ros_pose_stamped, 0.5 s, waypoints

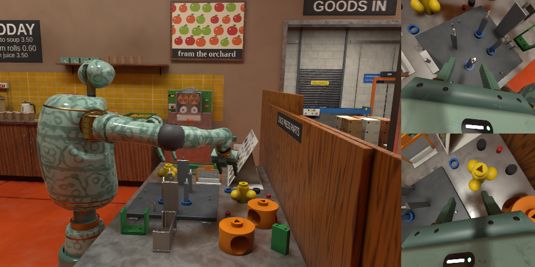R 599 -279 1027, 39 35 -85, 68 -74 1, 61. L 400 -35 1048, 18 -63 -75, -96 -26 -1, 58. Base. Camera -41 -1369 1418, 41 90 -17, 91 -41 2
right_pose: {position: {x: 0.5985, y: -0.2785, z: 1.0269}, orientation: {x: -0.896, y: -0.349, z: -0.258, w: 0.097}}
right_gripper: {position: 0.0605}
left_pose: {position: {x: 0.3998, y: -0.0348, z: 1.0484}, orientation: {x: 0.744, y: -0.569, z: 0.280, w: 0.210}}
left_gripper: {position: 0.0575}
base: {forward: 0.0000, left: 0.0000, turn_left: 0.000}

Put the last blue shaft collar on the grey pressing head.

right_pose: {position: {x: 0.6750, y: -0.1531, z: 0.9430}, orientation: {x: -0.956, y: -0.078, z: -0.284, w: 0.013}}
right_gripper: {position: 0.0665}
left_pose: {position: {x: 0.4436, y: 0.0822, z: 1.1406}, orientation: {x: 0.745, y: -0.566, z: 0.280, w: 0.215}}
base: {forward: 0.0000, left: 0.0001, turn_left: 0.000}
